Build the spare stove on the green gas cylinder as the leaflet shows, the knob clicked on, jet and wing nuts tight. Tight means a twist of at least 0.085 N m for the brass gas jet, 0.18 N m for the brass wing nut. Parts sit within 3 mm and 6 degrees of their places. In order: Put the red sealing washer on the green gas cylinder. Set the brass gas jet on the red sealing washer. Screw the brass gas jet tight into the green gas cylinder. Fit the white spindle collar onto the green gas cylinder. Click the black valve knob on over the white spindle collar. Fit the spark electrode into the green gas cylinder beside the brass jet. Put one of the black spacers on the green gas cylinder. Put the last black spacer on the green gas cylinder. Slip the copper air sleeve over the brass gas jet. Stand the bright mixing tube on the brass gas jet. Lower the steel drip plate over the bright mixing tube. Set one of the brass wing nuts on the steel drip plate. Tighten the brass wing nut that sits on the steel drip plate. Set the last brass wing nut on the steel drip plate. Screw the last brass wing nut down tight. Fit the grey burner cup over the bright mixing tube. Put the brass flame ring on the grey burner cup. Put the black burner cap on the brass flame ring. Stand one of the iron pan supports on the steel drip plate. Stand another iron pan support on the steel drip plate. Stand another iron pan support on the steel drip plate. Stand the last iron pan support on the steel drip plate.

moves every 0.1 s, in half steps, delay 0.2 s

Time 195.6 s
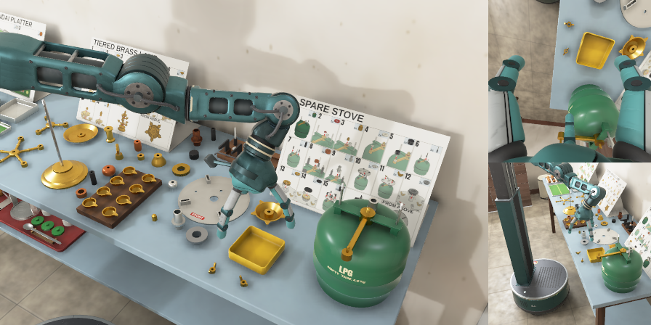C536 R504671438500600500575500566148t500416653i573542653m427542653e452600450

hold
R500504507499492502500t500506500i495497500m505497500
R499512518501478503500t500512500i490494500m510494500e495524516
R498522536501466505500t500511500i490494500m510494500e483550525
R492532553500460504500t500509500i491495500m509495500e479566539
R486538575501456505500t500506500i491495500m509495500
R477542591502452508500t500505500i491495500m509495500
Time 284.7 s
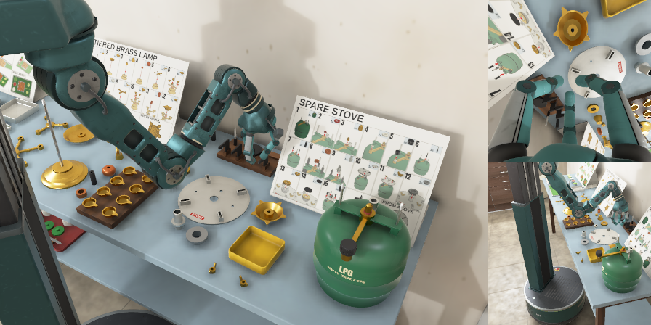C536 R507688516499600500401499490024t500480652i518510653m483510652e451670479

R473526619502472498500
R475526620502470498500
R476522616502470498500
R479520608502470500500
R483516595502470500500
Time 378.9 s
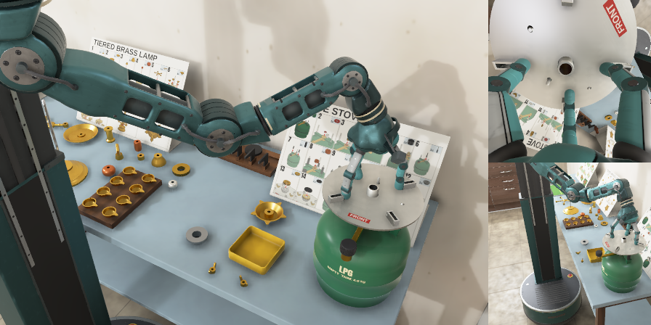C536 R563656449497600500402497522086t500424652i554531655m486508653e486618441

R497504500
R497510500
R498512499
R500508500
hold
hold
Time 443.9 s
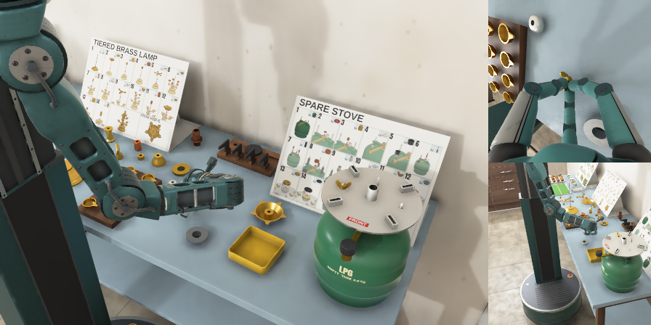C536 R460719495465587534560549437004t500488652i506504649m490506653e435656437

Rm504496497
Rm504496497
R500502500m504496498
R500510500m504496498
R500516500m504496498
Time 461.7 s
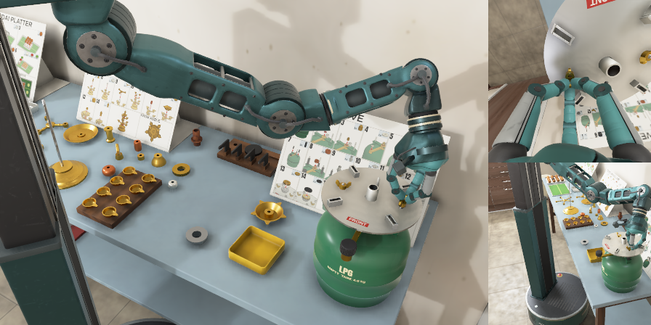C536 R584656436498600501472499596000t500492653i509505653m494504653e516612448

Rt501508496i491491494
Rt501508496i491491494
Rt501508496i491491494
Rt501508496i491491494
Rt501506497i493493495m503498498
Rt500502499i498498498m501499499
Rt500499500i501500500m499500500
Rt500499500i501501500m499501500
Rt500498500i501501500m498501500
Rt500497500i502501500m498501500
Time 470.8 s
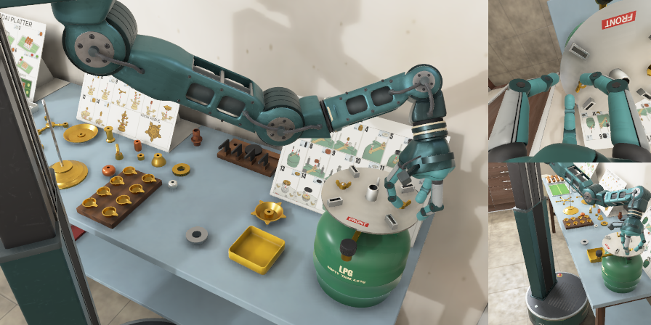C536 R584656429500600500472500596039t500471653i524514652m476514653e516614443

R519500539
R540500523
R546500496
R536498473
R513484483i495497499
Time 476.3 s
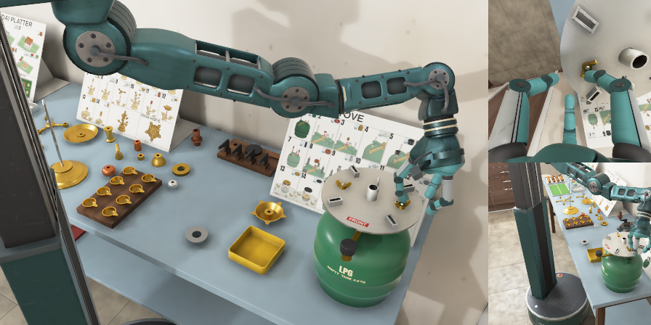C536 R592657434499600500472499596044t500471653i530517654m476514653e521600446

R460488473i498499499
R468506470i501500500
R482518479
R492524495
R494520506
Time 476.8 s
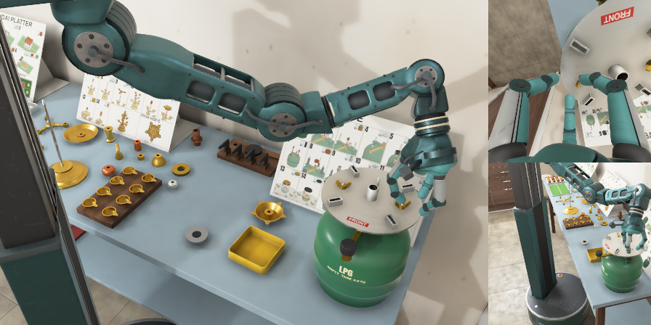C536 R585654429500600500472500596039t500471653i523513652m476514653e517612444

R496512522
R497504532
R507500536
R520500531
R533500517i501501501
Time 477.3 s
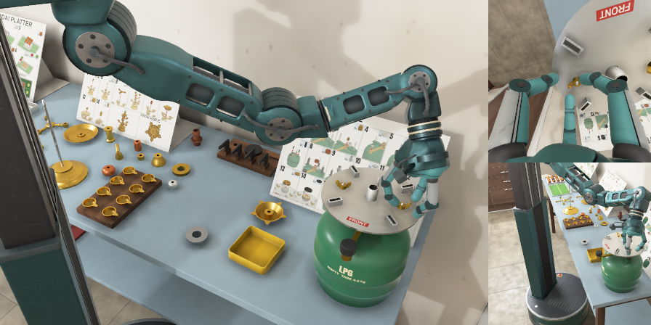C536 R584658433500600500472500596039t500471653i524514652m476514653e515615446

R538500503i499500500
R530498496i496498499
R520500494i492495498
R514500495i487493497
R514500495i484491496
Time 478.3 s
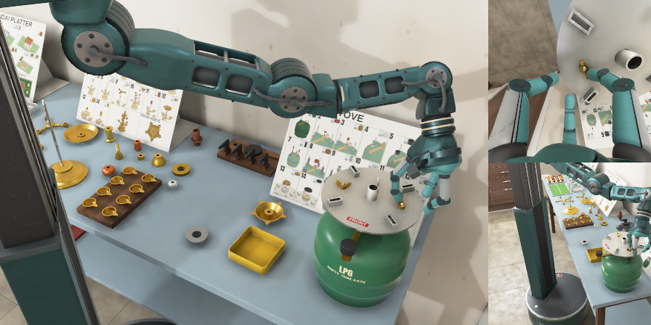C536 R590657435498600500472499596048t500471653i535520655m476514653e521601447

Ri474485491
Ri473485490
Ri473484489
Ri472484488
Ri471483488
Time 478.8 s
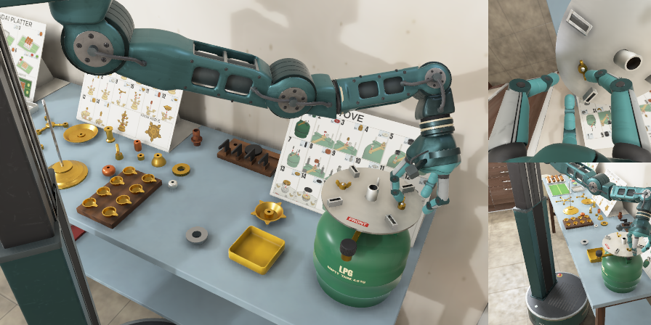C536 R590658435498600500472499596045t500471653i532518654m476514653e521601447

Ri471483487
Rt500503500i480489492m502499500
R514498497t500506500i493496497m505497500
R508498501i496498499
R506490502t500506500i496498499m505497500
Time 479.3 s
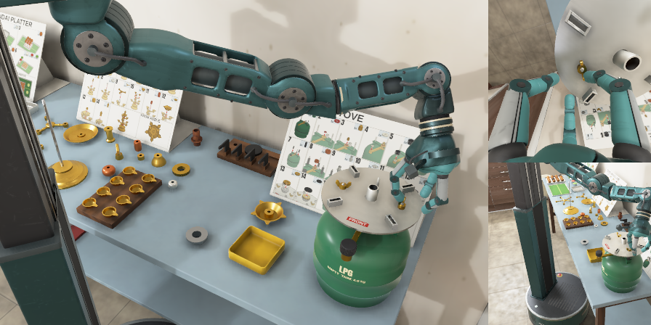C536 R589658435498600500472499596043t500473653i530517654m477514653e521601447

R504478502t500505498i488493496m507496497
R502474500500488500500t500515492i474485488m519489489
R498478496500474500500t500523486i461478478m529483479
R494488494500462500500t500520489i470483483m524486483
R490494495500452500500t500489506i512507508m487508508
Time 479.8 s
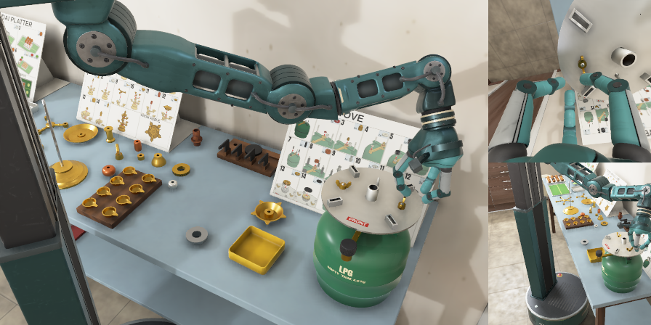C536 R590654436499600500466500594011t500487648i517510648m491505647e520604447

R481498489500446500500i511506510m486508509
R473504486500446500500
R471506486500452500500t500495502i503502503
R477506490500460500500t500499501m498501501
R487504493500476500500
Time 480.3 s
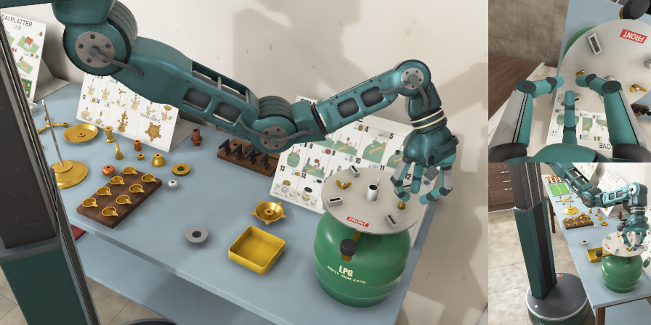C536 R585653433499600499428500569023t500480652i518510653m484509652e513619444

hold
hold
hold
hold
hold
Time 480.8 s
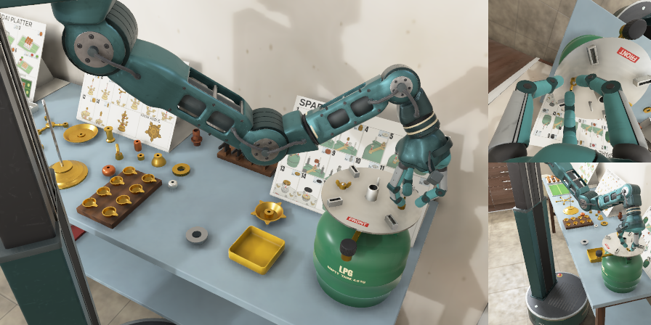C536 R583654432500600499418500558024t500480653i518510653m483510653e509624442

R490500503502514500500
R482500505502530500500
R479500508500536500500
R481500508500534498500
R488500505500520500500
hold
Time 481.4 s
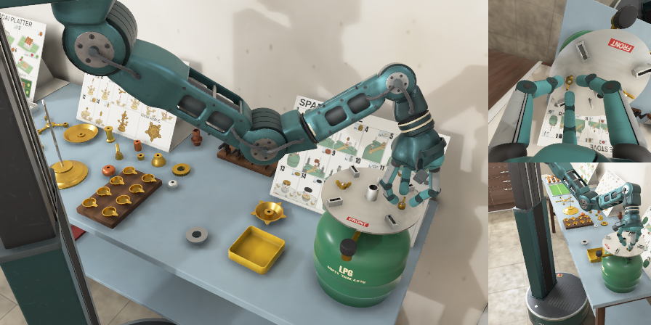C536 R580653433500600500430500571024t500480653i518510653m483510653e508625444

hold
R500500498500500500500
R500500500
hold
hold
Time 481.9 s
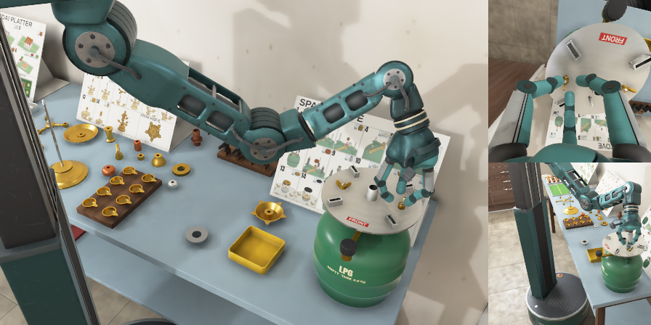C536 R578653433500600500437500577024t500480653i518510653m483510653e508625444

hold
R500500500500506500500
R500502498500510500500
R500508500
R500516500
R500520500
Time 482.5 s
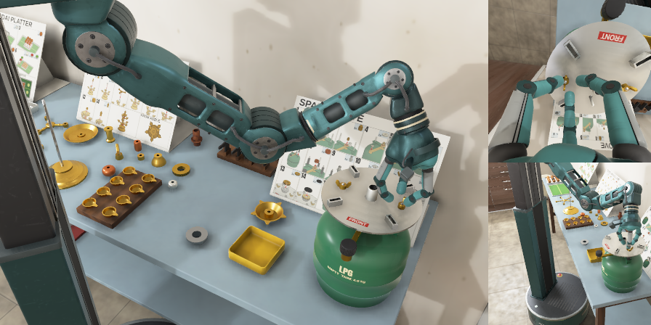C536 R578654433500600500440500580024t500480653i518510653m483510653e508625445

R500518500500502500500
R500510502500514500500
R500502502500526500500
R500498502500530500500
R500500502500532500500
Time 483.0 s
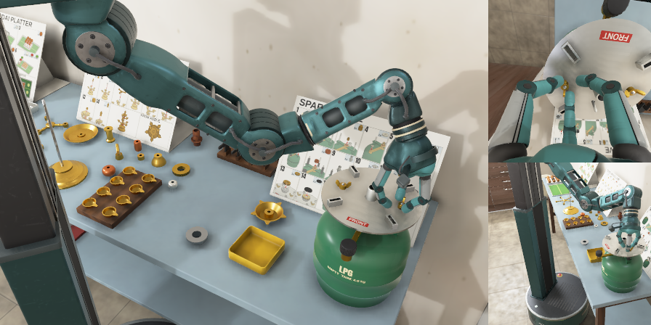C536 R578658433500600500444500583024t500480653i518510653m483510653e508626445

R500500502500532500500
R502500502498530500500t500502499
R502500500498520502500
Rt500504498
Rt500505498
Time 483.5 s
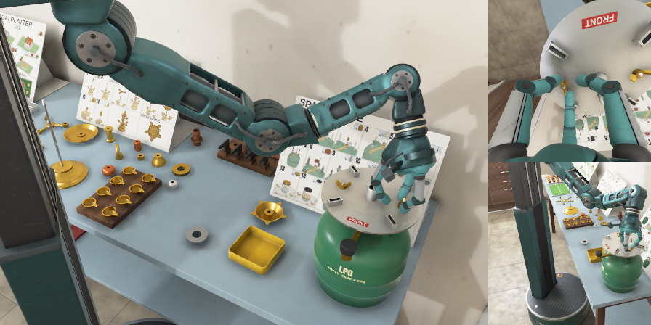C536 R578658434500600500469500595025t500477654i518510653m483510652e511621447

Rt500506498m498501500
Rt500507498
hold
Rt500507498
R500500498502502502500
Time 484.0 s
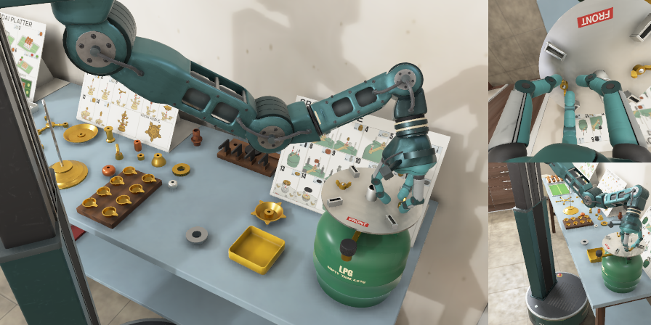C536 R578658435499600500472500596025t500477653i518510653m483510652e511620447

R502500498503506508500t500507497
R504500498503510514500m499501501
R504500500503514516500t500507497
R504498500503516512500
R502498498500512506500
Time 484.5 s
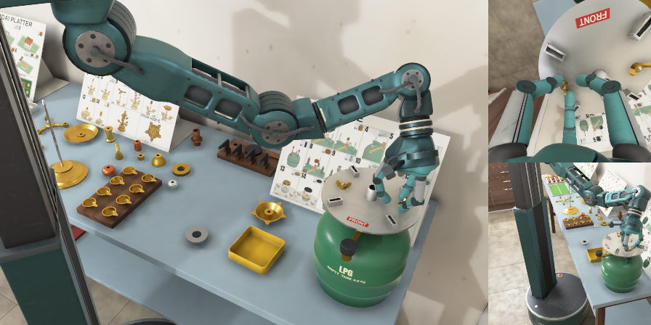C536 R579658434494600501475497597024t500479653i518510653m483510652e514616446

Rt500508497
hold
hold
R502500498502514502500
R502500498502528502500t500509496
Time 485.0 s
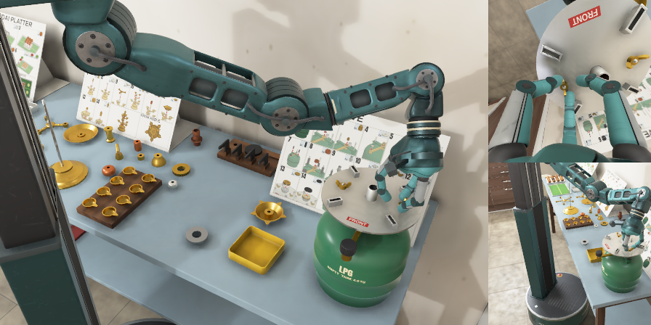C536 R579657435488599503483495598025t500478653i518510653m483510652e517610446

R502500500502534500500
R502500500500536500500t500510496
R502500498500536500500
R502500498500532500500
R500500498500522500500t500511496m498501501
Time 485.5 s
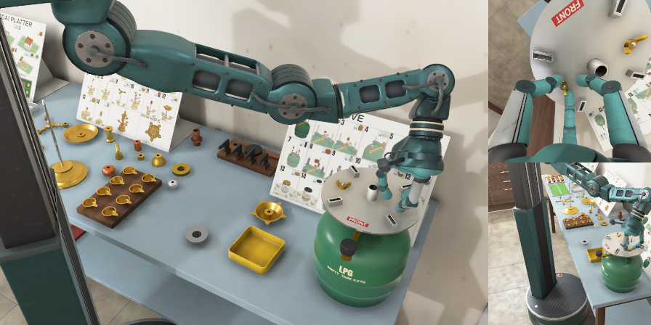C536 R579657435489599507507493600025t500478653i518510653m483510652e520603445

hold
Rt500512495
hold
hold
R500500496500488500500t500511495i501501500m496502501
R500500496500472500500
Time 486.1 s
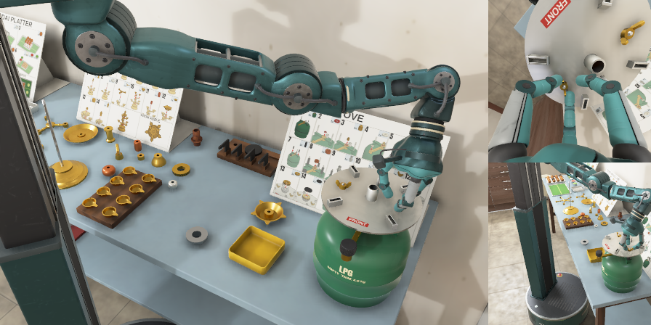C536 R579657435490599509518493598025t500478653i518510653m483510653e522597445

R500500496500466500500t500510495
R500498496498468500500m496502501
R500492500498480500500t500506497
R500484502t500503498m498501500
R500478502t500501500
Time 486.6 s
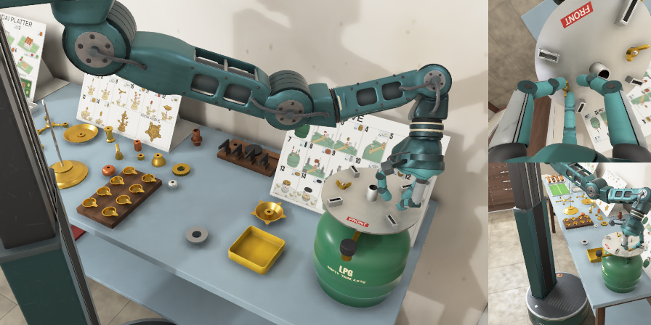C536 R579657434488599506493494600024t500484650i519511653m480512653e519606445

R498476500500500500500t500496502m501499499
R498484500t500492504m502499500
Rt500493503m502499500
Rt500495502m502499500
hold
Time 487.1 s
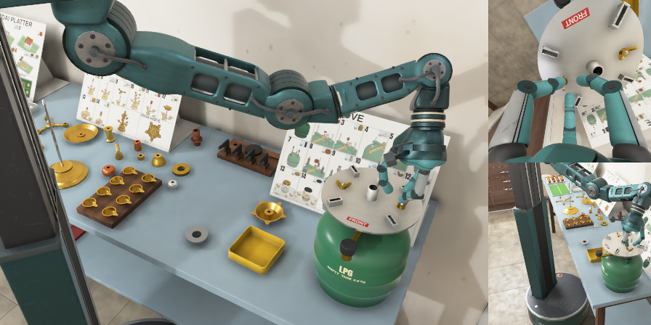C536 R579652434488599505492494599026t500482651i519511653m480512653e519606446

R500500498502498500500t500497500i502501499m499501499
R494498494502486496500t500492500i507504500m494504500
R485498487502474494500t500487500i511506500m489506500
R468496474501468492500t500483500i515508500m485508500
R453492462501464490500t500484500i514508500m486508500
R432494453501460490500
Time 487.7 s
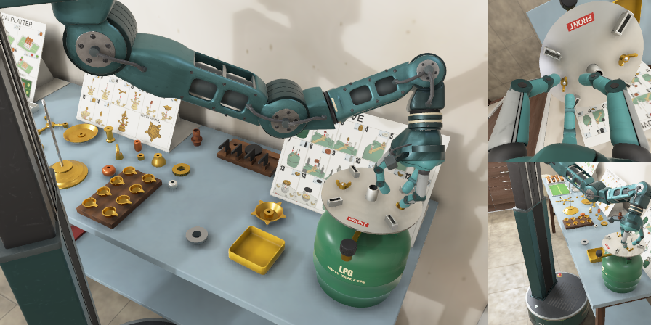C536 R577652433490599505482493598040t500471653i524514653m476514653e516612445

R418496450499460490500
R404500453497462492500
R395504460497464492500
R390512476498468494500
R389522495498474496500
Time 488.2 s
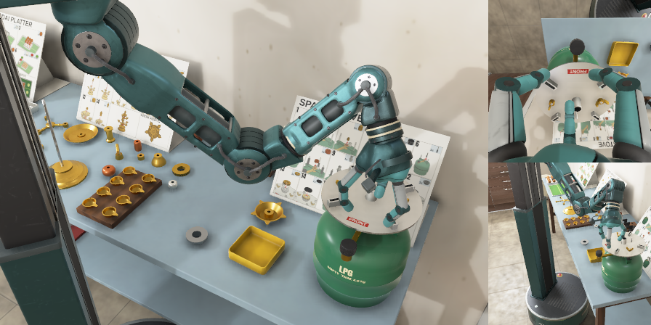C536 R559651421499600503448497585071t500456653i538522653m462522653e499635438

R397534520498482496500
R409546545498490498500
R427554568500498500500
R444560581502506502500
R462564585502514502500
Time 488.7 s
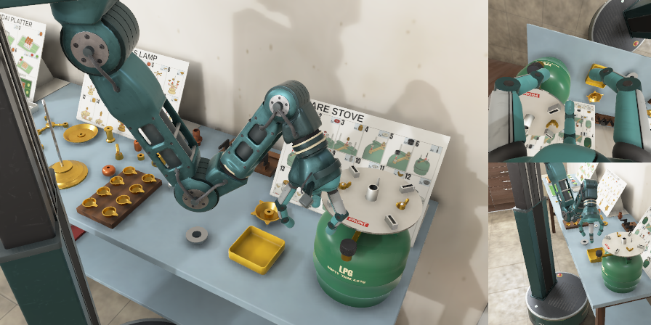C536 R530658422504600500431503572071t500455653i538522653m462522653e474652439

R477566586502520504500
R486568579500524504500
R491568567500526504500
R494564547500526504500
R494556529500524504500
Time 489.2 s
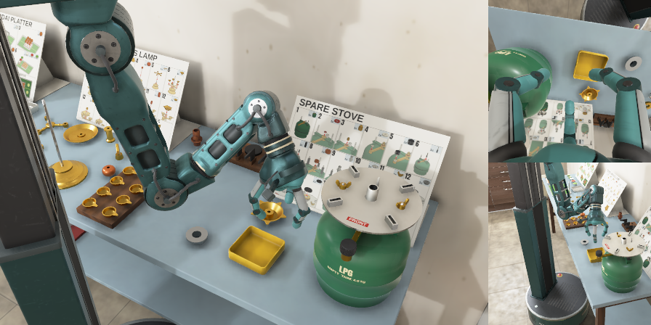C536 R520676445503600500442501581071t500455653i538522653m462522653e457657446

R497534512502516502500
hold
R500500500
hold
hold
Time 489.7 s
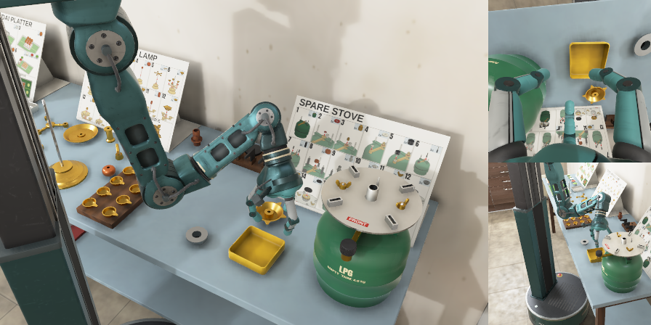C536 R519687452500600500456500590071t500455653i538522653m462522653e455657447

hold
hold
R500498502
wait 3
R500496500
R500482500e502482500
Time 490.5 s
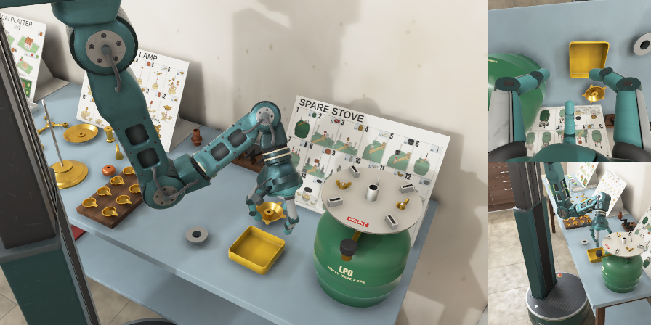C536 R519687452500600500456500590071t500455653i538522653m462522653e455657447

R502468500e502466500
R502466500e500460500
R498474498e500470500
R498486498e500486500
R500496500
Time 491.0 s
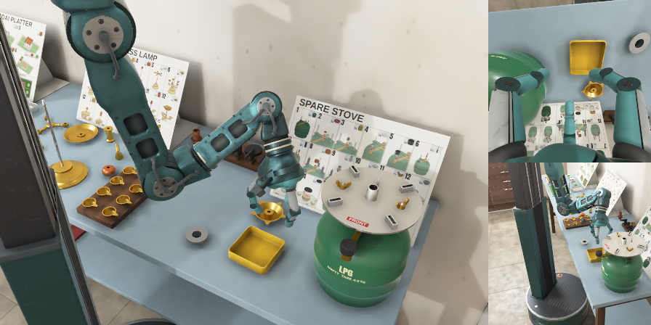C536 R519680452500600500456500590071t500455653i538522653m462522653e456652447

hold
hold
hold
R483512507500498502500
R465526519500496502500
R450538530500494500500
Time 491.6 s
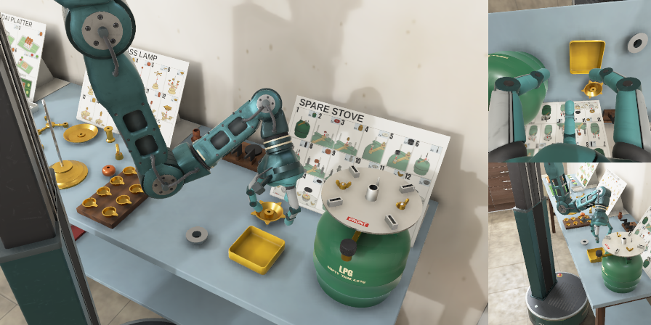C536 R519680452500600500456500590071t500455653i538522653m462522653e455650447

R439546539500492500500
R427554548500490500500
R420558552500488500500
R414560551500488500500
R411562545500488500500
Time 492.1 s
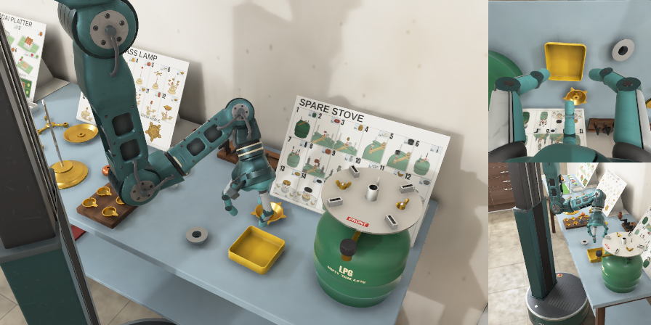C536 R503692463500600500449500586071t500455653i538522653m462522653e443652443

R410558533502490502500
R415552523502492502500
R425544512
R434538503502498502500
R448528500
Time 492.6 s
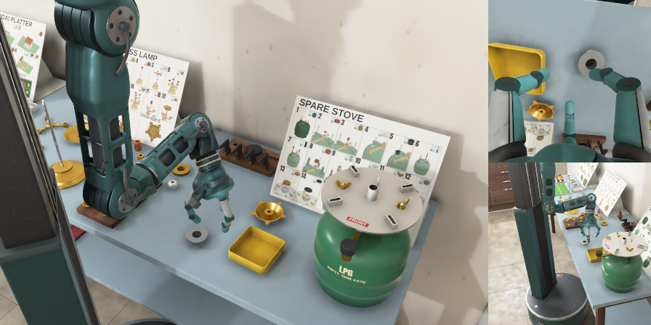C536 R479707472500600499441501581071t500455653i538522653m462522653e434651432

R462520499
R478510500500500502500
hold
R500500502
hold
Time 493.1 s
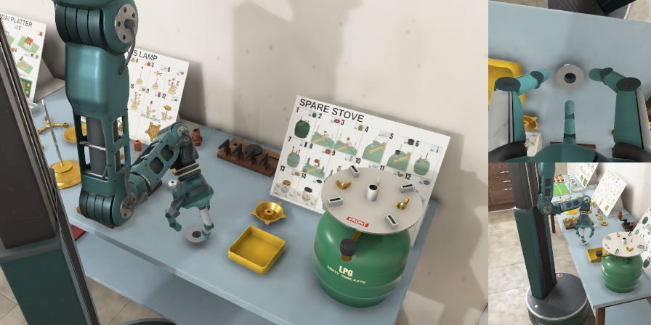C536 R468713472500600499441501581071t500455653i538522653m462522653e434650425

hold
R500512502
R500526502502500500500
R500530502
R500528500
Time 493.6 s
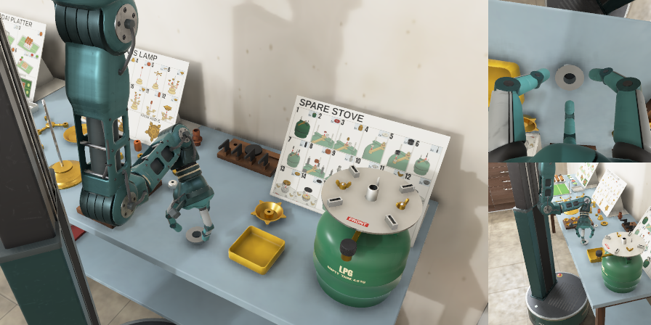C536 R468715472500600500441500581071t500455653i538522653m462522653e434650426

R500524500
R500520500
R500512500
hold
hold
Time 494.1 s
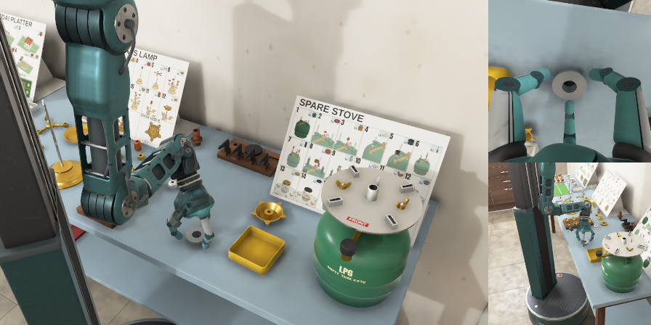C536 R468722472500600500441500581071t500455653i538522653m462522653e434650427

hold
Rt500505500i496497500m505497500
hold
Rt500505500
Rt500505500i495497500m505497500
Rt500505500m505497500
Rt500505500i495497500m505497500
